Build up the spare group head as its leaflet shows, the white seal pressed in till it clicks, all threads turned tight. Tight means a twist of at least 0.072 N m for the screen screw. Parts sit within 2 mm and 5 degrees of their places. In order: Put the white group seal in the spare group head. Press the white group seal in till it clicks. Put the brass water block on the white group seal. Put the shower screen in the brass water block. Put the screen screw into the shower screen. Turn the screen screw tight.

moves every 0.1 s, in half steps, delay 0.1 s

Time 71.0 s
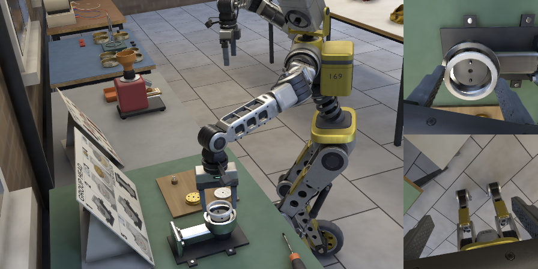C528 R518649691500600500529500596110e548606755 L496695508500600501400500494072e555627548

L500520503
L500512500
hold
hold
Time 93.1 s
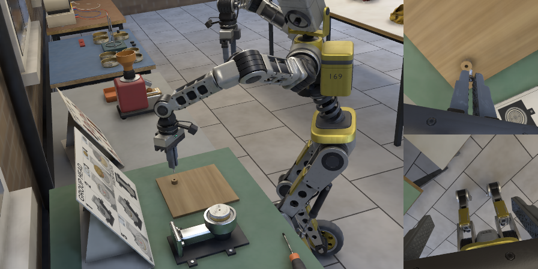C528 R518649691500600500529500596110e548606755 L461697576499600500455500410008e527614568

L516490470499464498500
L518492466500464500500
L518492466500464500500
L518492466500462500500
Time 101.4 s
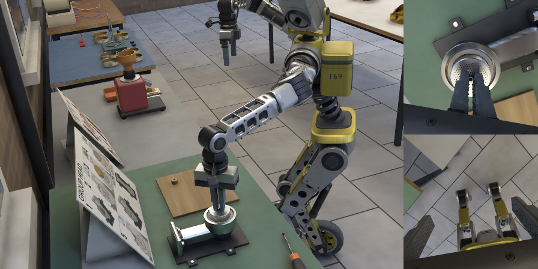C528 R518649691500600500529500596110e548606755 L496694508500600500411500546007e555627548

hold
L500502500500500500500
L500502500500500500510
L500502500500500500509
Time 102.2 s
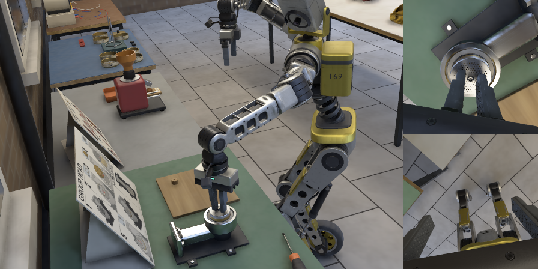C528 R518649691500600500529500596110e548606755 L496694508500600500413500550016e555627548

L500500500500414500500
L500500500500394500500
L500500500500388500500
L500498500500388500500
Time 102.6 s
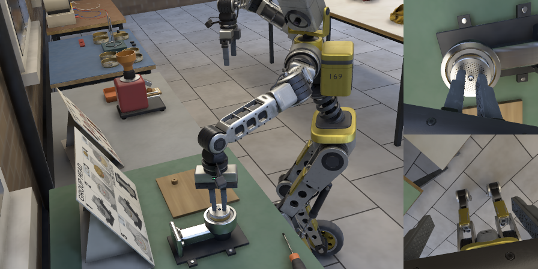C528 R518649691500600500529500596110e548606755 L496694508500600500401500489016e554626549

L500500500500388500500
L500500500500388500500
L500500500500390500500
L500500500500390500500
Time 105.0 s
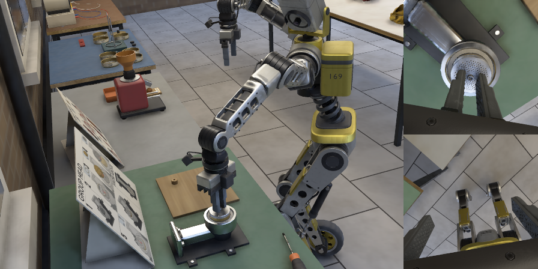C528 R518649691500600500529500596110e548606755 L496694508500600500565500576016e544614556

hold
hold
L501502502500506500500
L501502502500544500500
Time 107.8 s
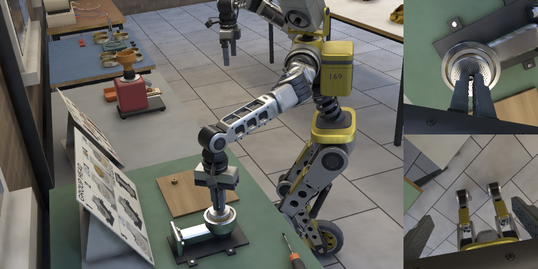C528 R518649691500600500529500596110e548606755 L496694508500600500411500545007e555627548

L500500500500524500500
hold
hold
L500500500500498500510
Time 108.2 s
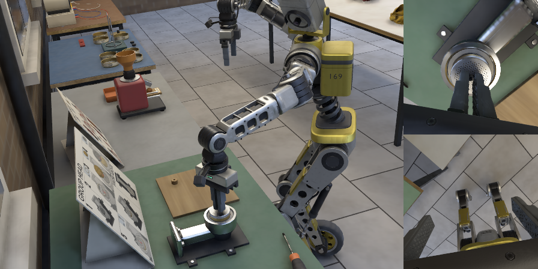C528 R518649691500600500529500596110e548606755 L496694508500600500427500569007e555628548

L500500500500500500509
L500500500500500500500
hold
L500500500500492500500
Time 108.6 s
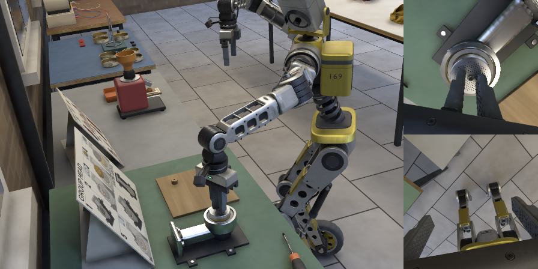C528 R518649691500600500529500596110e548606755 L496694508500600500427500568016e555628548

L500500500500456500500
L500500500500416500500
L500500500500398500500
L500500500500394500500
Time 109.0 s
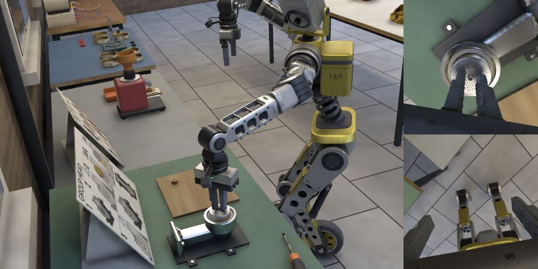C528 R518649691500600500529500596110e548606755 L496694508500600500406500533016e555627548

L500500500500392500500
L500500500500392500500
L500500500500394500500
L500500500500394500500
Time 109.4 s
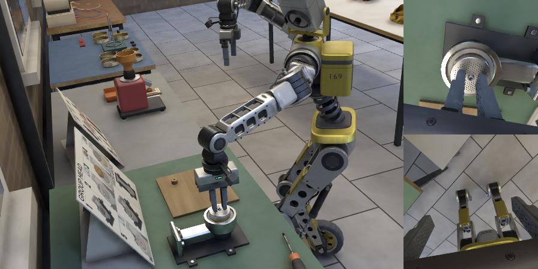C528 R518649691500600500529500596110e548606755 L496694508500600500406500465016e554625549

L500500500500392500500
L500500500500392500500
L500500500500394500500
L500500500500394500500
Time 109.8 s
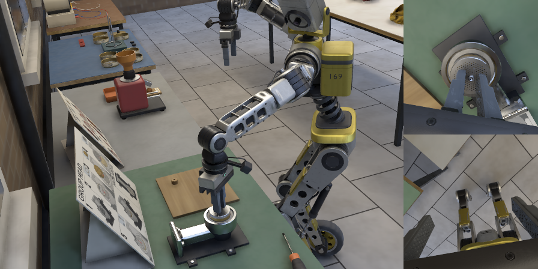C528 R518649691500600500529500596110e548606755 L496694508500600500459500409016e553623550

L500500500500392500500
L500500500500392500500
L500500500500394500500
L500500500500394500500
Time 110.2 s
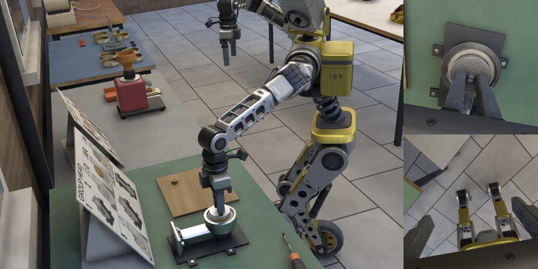C528 R518649691500600500529500596110e548606755 L496694508500600500545500411016e551621551

L500500500500392500500
L500500500500392500500
L500500500500394500500
L502500499499394498500
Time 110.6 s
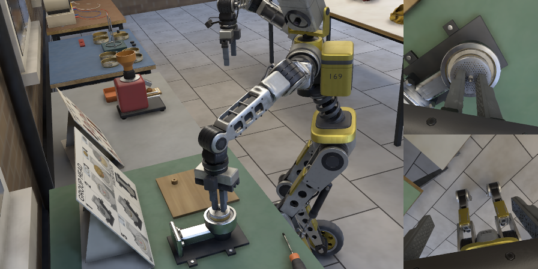C528 R518649691500600500529500596110e548606755 L496694508499600500592501460016e550619552

L502500499500394500500
L500500500500392500500
L500498500502392499500
L500500500500400500500
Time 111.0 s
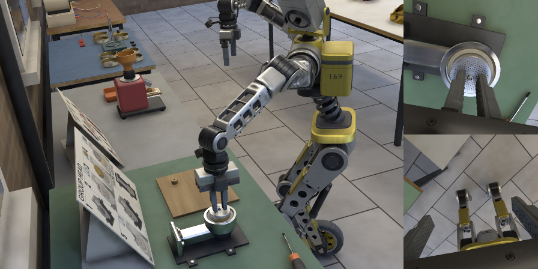C528 R518649691500600500529500596110e548606755 L497694508500600500593500537016e547616554

L500500500500438500500
L500500500500478500500
hold
hold
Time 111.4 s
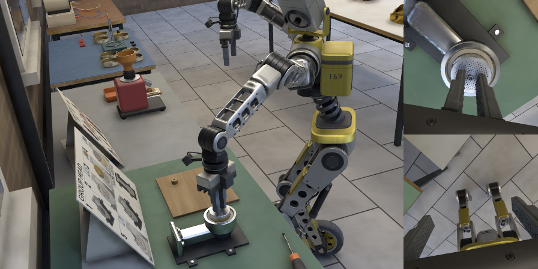C528 R518649691500600500529500596110e548606755 L496694508500600500565500576016e545615556

hold
L500500500500500500484
hold
hold
hold
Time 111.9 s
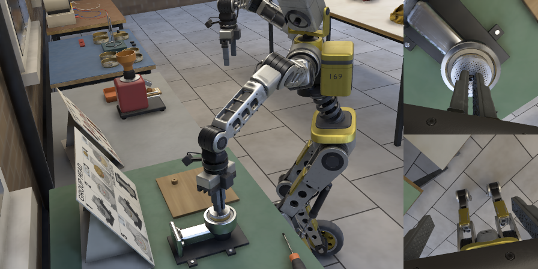C528 R518649691500600500529500596110e548606755 L496694508500600500565500576007e545615556

L501500502500508500500
L501500502500544500500
L501500502500584500500
L501500502500602500500
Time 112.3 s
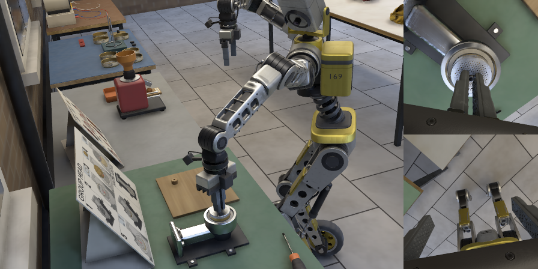C528 R518649691500600500529500596110e548606755 L496694508500600500580500560007e546615555

L501500502500606500500
L501500502500608500500
L501500502500608500500
L501500502500608500500
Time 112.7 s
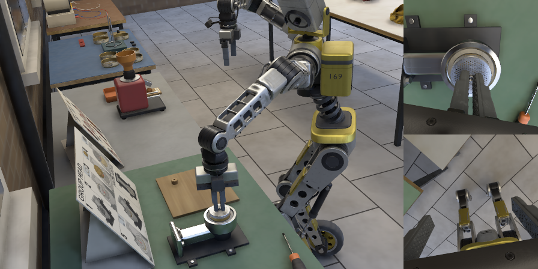C528 R518649691500600500529500596110e548606755 L496694508499600500599501486007e549618553

L501500502502608499500
L501500502502608499500
L501500502500608500500
L501500502500608500500
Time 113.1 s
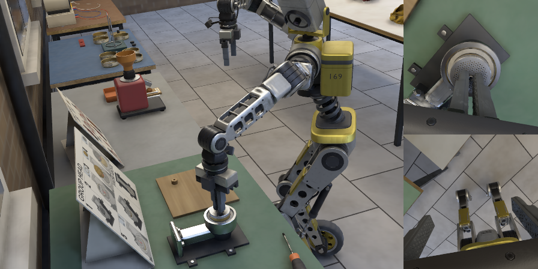C528 R518649691500600500529500596110e548606755 L496694508500600500567500426007e551620551

L501500502500608500500
L501500502500608500500
L501500502500608500500
L501500502500606500500
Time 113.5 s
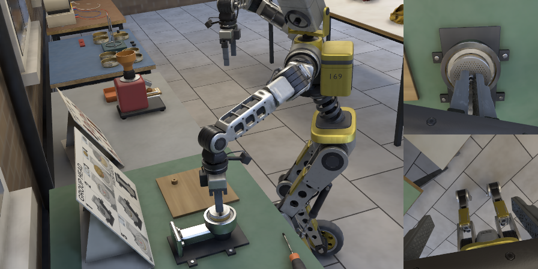C528 R518649691500600500529500596110e548606755 L496694508500600500493500400007e553623550

L501500502500606500500
L501500502500608500500
L500500500500608500500
L500500500500608500500
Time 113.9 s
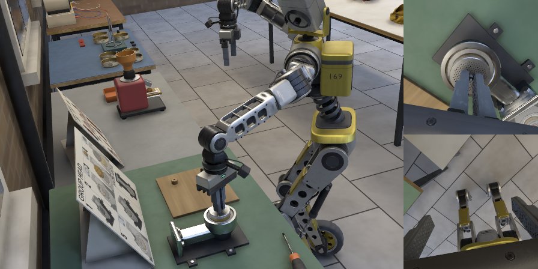C528 R518649691500600500529500596110e548606755 L496694508499600500418499442007e555625549

L500500500500606500500
L500500500500606500500
L500500500500608500500
L500500500500608500500
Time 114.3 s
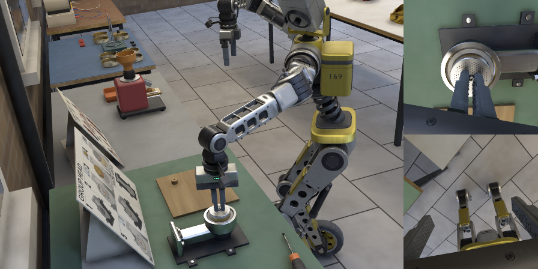C528 R518649691500600500529500596110e548606755 L496694508499600500400499508007e555627548

L500500500500600500500
L500500500500562500500
L500500500500524500500
hold
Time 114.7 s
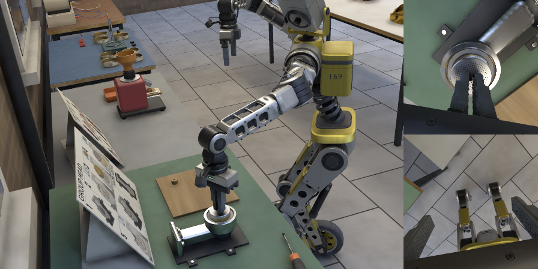C528 R518649691500600500529500596110e548606755 L496694508500600500427500568007e555628548

hold
L500500500500498500510
L500500500500498500509
hold
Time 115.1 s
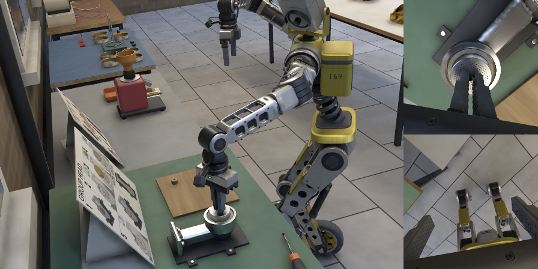C528 R518649691500600500529500596110e548606755 L496694508500600500427500569018e556628548

hold
L500500500500494500500
L500500500500456500500
L500500500500416500500
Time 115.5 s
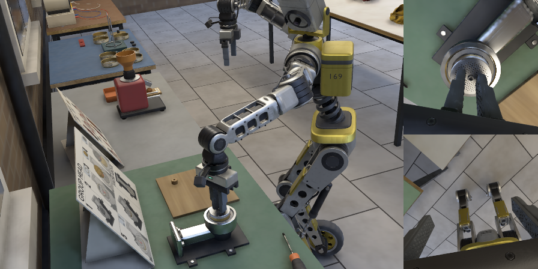C528 R518649691500600500529500596110e548606755 L496694508500600500426500567016e555628548

L500500500499398498500
L500500500500394500500
L500500500500392500500
L500500500500392500500
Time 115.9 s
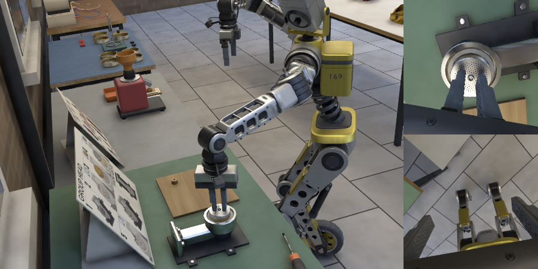C528 R518649691500600500529500596110e548606755 L496694508500600500400500495016e555626548

L500500500500392500500
L500498500500394500500
L500498500500394500500
L500500500500392500500
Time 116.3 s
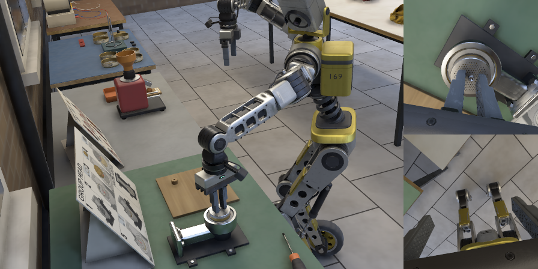C528 R518649691500600500529500596110e548606755 L496694508500600500433500426016e554624549

L500502500500392500500
L500500500500394500500
L500498500500394500500
L500500500500392500500
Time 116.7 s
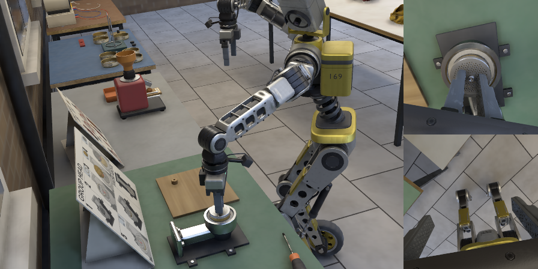C528 R518649691500600500529500596110e548606755 L496694508500600500506500400016e552622550

L500500500500392500500
L500500500500392500500
L500500500500394500500
L500500500500394500500
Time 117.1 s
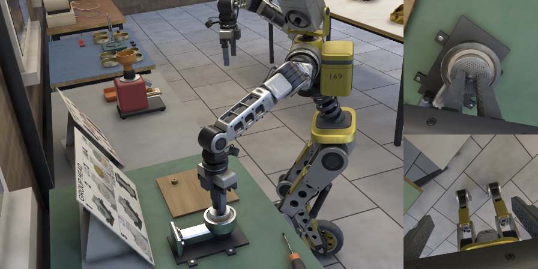C528 R518649691500600500529500596110e548606755 L496694508500600500576500435016e550619552

L500500500500392500500
L500500500500392500500
L500500500500394500500
L500500500500394500500
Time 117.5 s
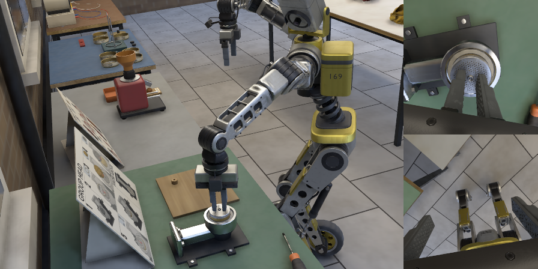C528 R518649691500600500529500596110e548606755 L496694508499600500600501508016e548617554

L500500500502392499500
L500500500502400499500
L500500500500438500500
L500500500500476500500
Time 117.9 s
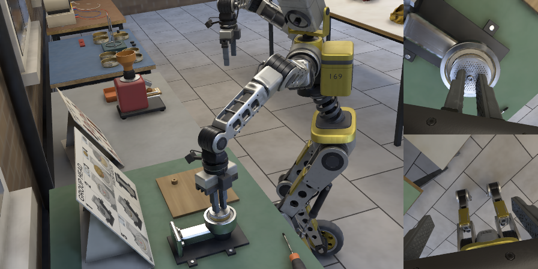C528 R518649691500600500529500596110e548606755 L496694508500600500569500573016e545615556

L500500500500496500500
hold
L500500500500502500484
hold
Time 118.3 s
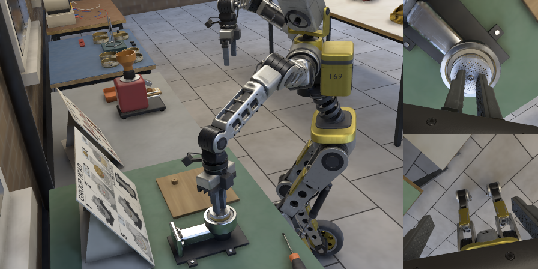C528 R518649691500600500529500596110e548606755 L496694508500600500565500576016e545615556

hold
hold
L501500502500506500500
L501500502500544500500
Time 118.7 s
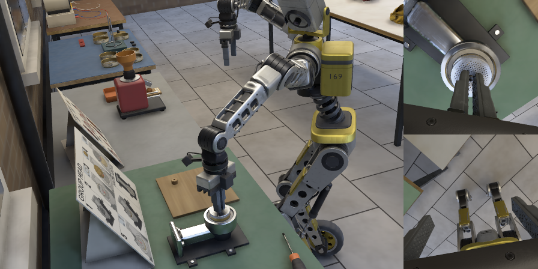C528 R518649691500600500529500596110e548606755 L496694508500600500566500575007e545615556

L501500502500584500500
L501500502500604500500
L501500502500608500500
L501500502500608500500
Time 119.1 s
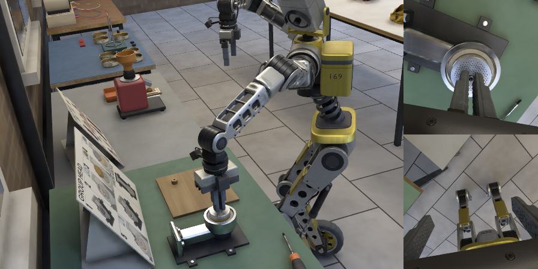C528 R518649691500600500529500596110e548606755 L496694508500600500594500534007e547616554

L501500502500608500500
L501500502500608500500
L501500502500606500500
L501500502502606499500
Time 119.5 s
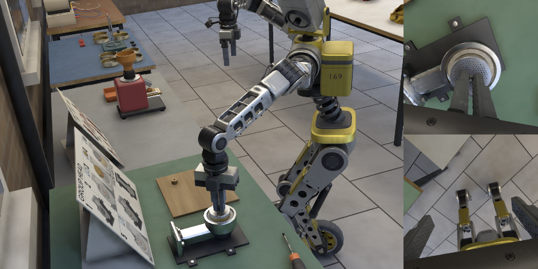C528 R518649691500600500529500596110e548606755 L496694508499600500590500457007e550619552

L501500502502608499500
L500500500500608500500
L500500500500608500500
L500500500500606500500
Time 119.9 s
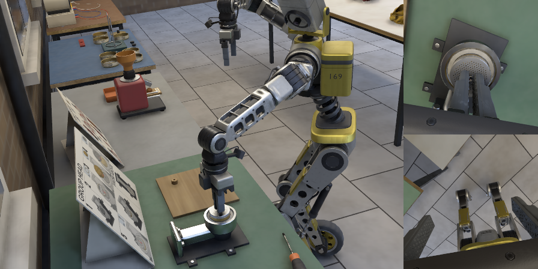C528 R518649691500600500529500596110e548606755 L496694508500600500523500403007e552622550

L501500502500606500500
L501500502500608500500
L500500500500608500500
L500500500500606500500
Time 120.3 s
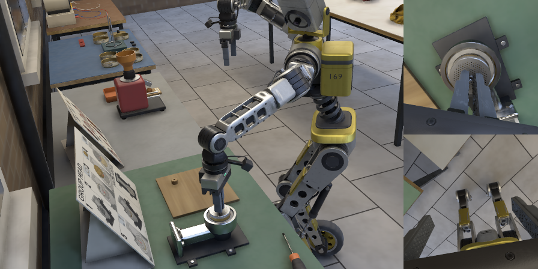C528 R518649691500600500529500596110e548606755 L496694508500600500447500415007e554624549

L500500500500606500500
L500500500500608500500
L500500500500608500500
L500500500500608500500
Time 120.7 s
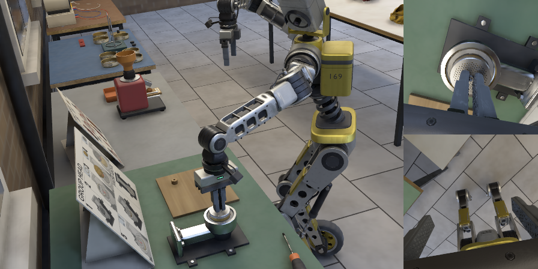C528 R518649691500600500529500596110e548606755 L496694508500600500402500479007e555626548

L500500500500606500500
L500500500500606500500
L500500500500600500500
L500500500500564500500
